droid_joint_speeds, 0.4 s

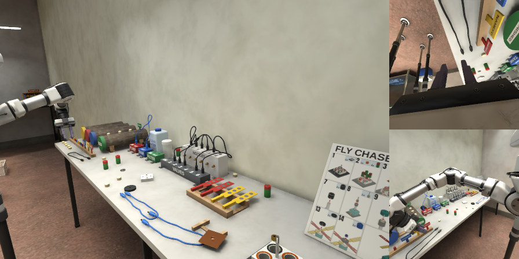R joints 29 107 -109 90 107 -105 0, 715 23 143, -31 -45 -84, 82 -57 0, 34. Torso joints 618. Base. Camera -518 -1222 504, 93 30 -22, 30 -95 -4

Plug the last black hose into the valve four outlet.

[-0.06, -0.06, -0.30, 0.16, -0.35, -0.05, -0.32, 0.69, -0.001, 0.000, 0.000, 0.000]
